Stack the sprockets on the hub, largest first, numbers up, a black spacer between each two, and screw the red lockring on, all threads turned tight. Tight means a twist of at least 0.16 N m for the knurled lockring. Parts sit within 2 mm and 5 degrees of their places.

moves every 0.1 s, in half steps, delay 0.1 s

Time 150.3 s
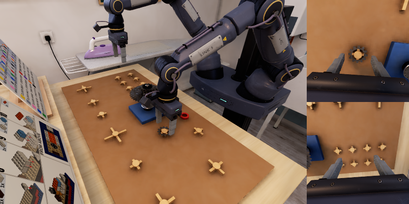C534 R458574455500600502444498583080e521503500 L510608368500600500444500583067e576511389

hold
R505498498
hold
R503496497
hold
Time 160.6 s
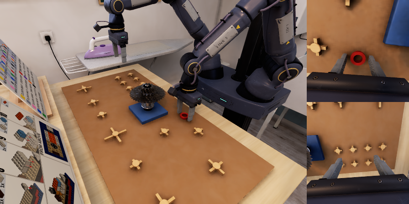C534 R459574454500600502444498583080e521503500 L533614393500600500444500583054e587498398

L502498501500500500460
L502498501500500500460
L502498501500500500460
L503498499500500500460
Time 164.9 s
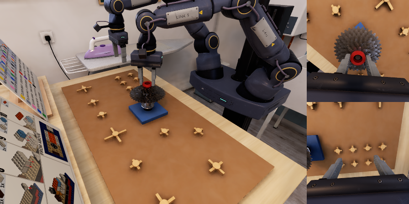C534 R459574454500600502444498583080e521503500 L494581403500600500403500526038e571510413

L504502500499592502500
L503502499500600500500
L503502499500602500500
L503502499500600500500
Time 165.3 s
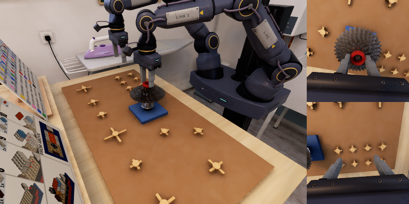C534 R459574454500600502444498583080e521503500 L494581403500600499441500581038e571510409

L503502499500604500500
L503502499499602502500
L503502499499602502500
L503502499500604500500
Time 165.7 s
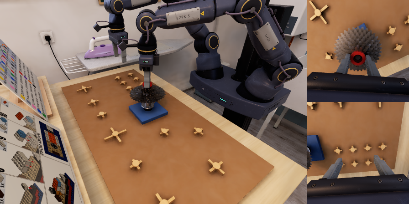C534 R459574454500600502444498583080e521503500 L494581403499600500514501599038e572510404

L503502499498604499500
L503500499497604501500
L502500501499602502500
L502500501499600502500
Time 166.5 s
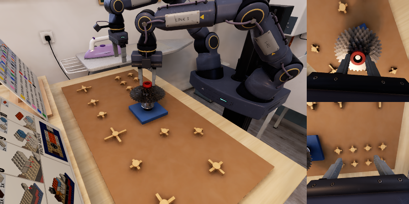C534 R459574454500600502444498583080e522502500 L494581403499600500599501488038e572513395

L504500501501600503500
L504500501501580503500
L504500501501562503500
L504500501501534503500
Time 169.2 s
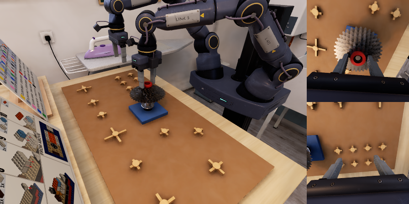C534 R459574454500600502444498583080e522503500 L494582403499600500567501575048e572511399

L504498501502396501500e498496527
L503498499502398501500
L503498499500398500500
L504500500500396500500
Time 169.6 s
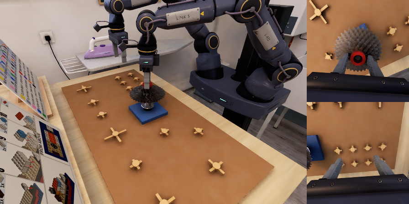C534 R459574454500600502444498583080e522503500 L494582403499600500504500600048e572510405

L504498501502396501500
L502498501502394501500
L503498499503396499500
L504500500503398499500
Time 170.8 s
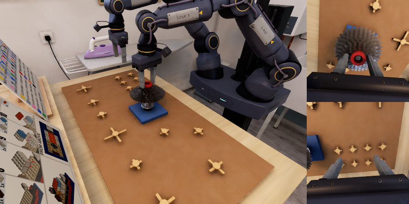C534 R459574454500600502444498583080e522503500 L494582403499600501435500424048e570510418

L503498499500454500460
L504498500500480500500
L503498499500496500460
L504498501500500500490
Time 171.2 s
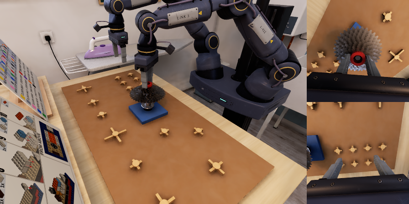C534 R459574454500600502444498583080e522503500 L494582403499600501460501408038e570511420

L504498501500500500490
L504498501500500500490
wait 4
L504498500500524500500
L504498500500552500500
L504498500500578500500
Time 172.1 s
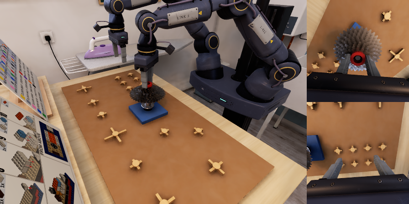C534 R459574454500600502444498583080e522503500 L494582403499600501454500411038e570510420

L504498500500596500500
L504498500499602502500
L504498500499602502500
L504498500500604500500
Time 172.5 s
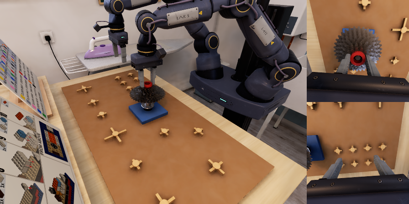C534 R459574454500600502444498583080e522503500 L494582403500600501409500460038e571510416

L504498500499604502500
L504498500499604502500
L504498500500604500500e499502487
L504498500500604500500
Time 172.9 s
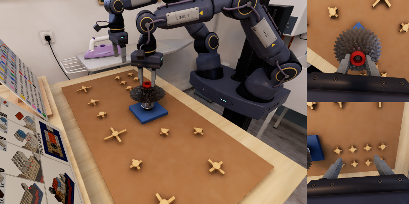C534 R459574454500600502444498583080e522502500 L494582403500600500407500537038e571509411

L504498500499606502500
L504498500499604502500
L504498500500604500500
L504498500498606499500
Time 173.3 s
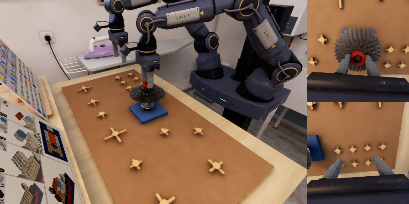C534 R459574454500600502444498583080e522502500 L494582403499600500460500592038e572509407

L504498500498606499500
L504498500498606499500
L504498500497602501500
L504498500499604502500
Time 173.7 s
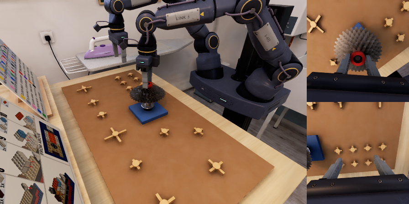C534 R459574454500600502444498583080e522502500 L494582403499600500538500593038e572510403

L503498499499602502500
L503498499497606501500
L503498499497604501500
L503498499499606502500
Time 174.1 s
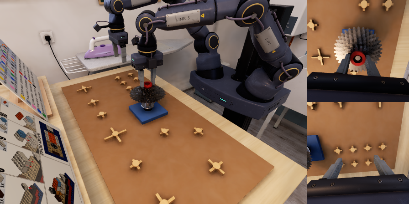C534 R459574454500600502444498583080e522502500 L494582403499600500592501538038e572511398

L503498499499606502500
L503498499499602502500
L503496499499600502500
L503496499499582502500
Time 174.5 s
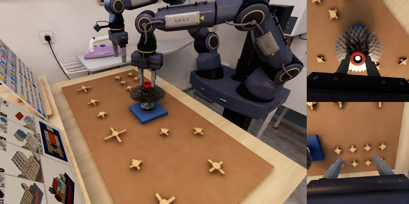C534 R459574454500600502444498583080e522502500 L494582403499600500592501460038e572513394

L503496499501562503500
L503496499501536503500
hold
hold
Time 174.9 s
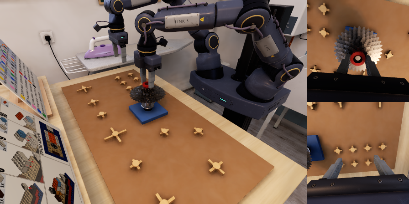C534 R459574454500600502444498583080e522502500 L494582403499600501563501422038e572515391

L502496501499500502510
L502498501
hold
L504498500502500501500
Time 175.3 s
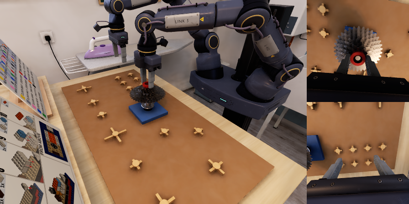C534 R459573454500600502444498583080e522502500 L494582403499600500562501422039e572514391

L504500500
hold
hold
hold
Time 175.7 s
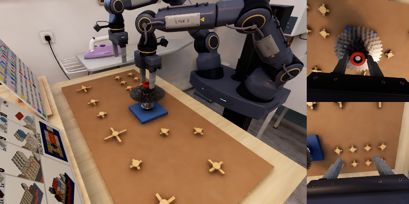C534 R459574454500600502444498583080e521502500 L494582403498600501562502422048e572514391

L503498499500496500500
L503498499500476500500
L503498499500450500500
L502498501500424500500
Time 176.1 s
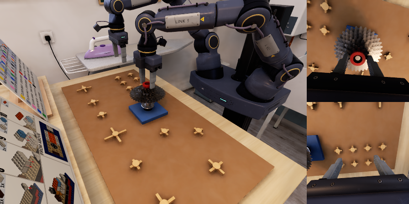C534 R459574454500600502444498583080e521502500 L494582403499600501572502431048e572514391

L504498501500406500500
L504498500502400501500
L503498499502398501500
L503498499500398500500
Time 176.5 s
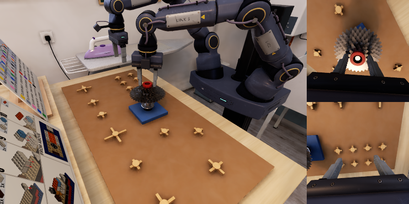C534 R459574454500600502444498583080e521502500 L494582403498600500600502495048e572512395

L502500501501396498500
L502498501503396499500
L503498499500394500500
L504498500500398500500
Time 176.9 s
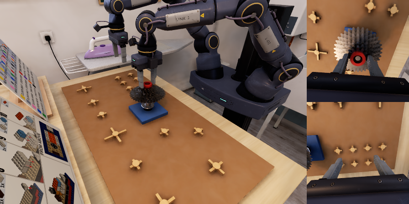C534 R459574454500600502444498583080e521502500 L493582403499600500574501568048e572511399

L504500500502396501500
L503498499502396501500
L503498499500394500500
L504498500501394498500
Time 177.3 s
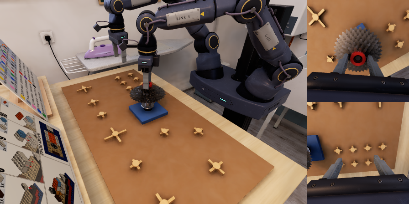C534 R459574454500600502444498583080e521502500 L494582403499600500503500600048e572510404

L504498501503398499500
L503498499502398501500
L503498499500398500500
L504500500500396500500
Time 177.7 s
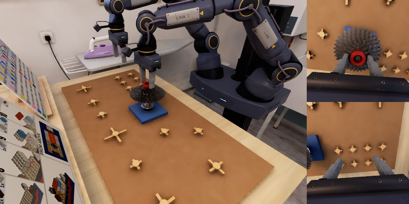C534 R459574454500600502444498583080e521502500 L494582403500600500431500573048e571509408

L504500501500396500500
L502498501502398501500
L503498499502396501500
L503498499502396501500
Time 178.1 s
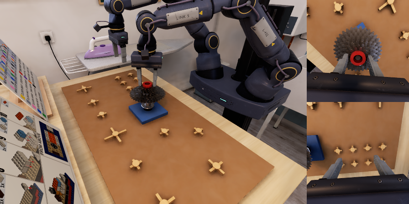C534 R459574454500600502444498583080e521502500 L494582403500600500400500501048e571509413

L504498500500398500500
L504498500500396500500
L503500499502400501460e492510525
L502500501502416501460
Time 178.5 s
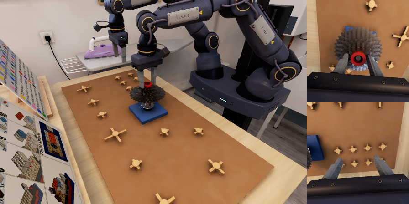C534 R459574454500600502444498583080e521502500 L494582403499600501428500430048e570510417

R503498499 L502498501500438500460
L503498499500466500500
L504498500500488500462
hold
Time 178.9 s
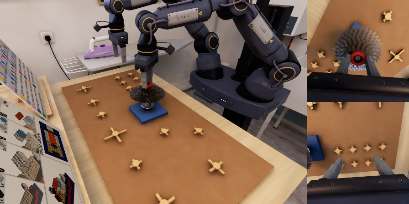C534 R459574454500600502444498583080e522503500 L494582403499600501460500408037e570511421

hold
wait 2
L504498500500526500500
L504498500500552500500
L504498500500576500500
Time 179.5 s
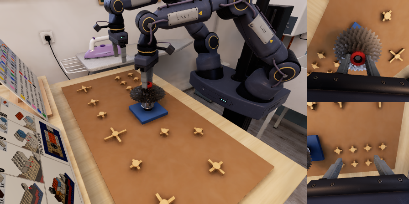C534 R459574454500600502444498583080e522503500 L494582403499600501453500412037e570511421

L504498500500594500500
L504498500500604500500
L504498500498604499500
L504498500498602499500
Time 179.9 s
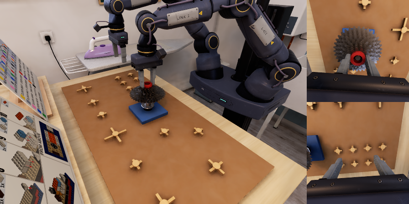C534 R459574454500600502444498583080e522503500 L494582403500600501408500460037e570510416

L504498500500604500500
L504498500500604500500
L504498500499604502500
L504498500499604502500
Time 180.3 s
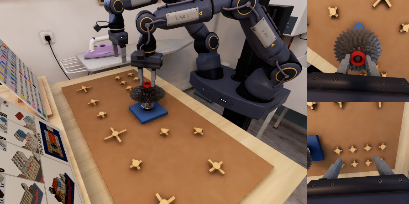C534 R459574454500600502444498583080e522503500 L494582403500600500407500536037e571510412

L504498500500606500500
L504498500500602500500
L503498499500604500500
L503498499500604500500
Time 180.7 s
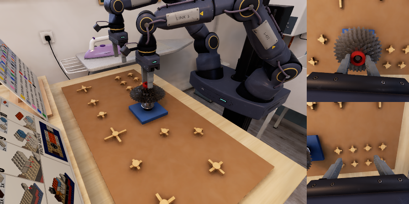C534 R459574454500600502444498583080e522503500 L494582403499600500460500592037e572510407

L503498499500602500500
L503498499497604501500
L503498499499606502500
L503498499499604502500
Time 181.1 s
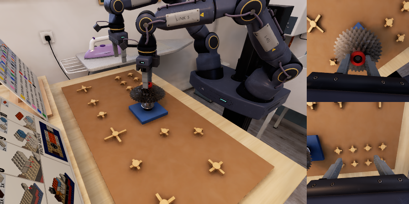C534 R459574454500600502444498583080e522503500 L494582403499600500538501593037e572510402

L503498499497604501500
L503498499497602501500
L503498499499604502500
L503498499499604502500
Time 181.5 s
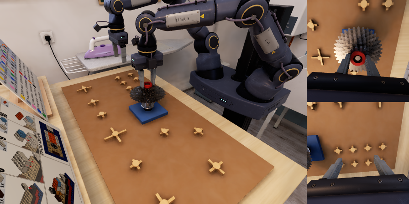C534 R459574454500600502444498583080e522503500 L494582403499600500588501547037e572512397

L503498499499604502500
L502498501499604502500
L504498501499600502500
L504496501499584502500
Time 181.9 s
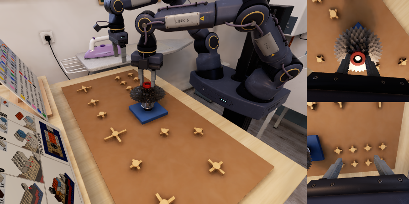C534 R459574454500600502444498583080e522503500 L494582403499600501592501461037e572514393

L504496500499562502500
L504496500501534503500
hold
hold
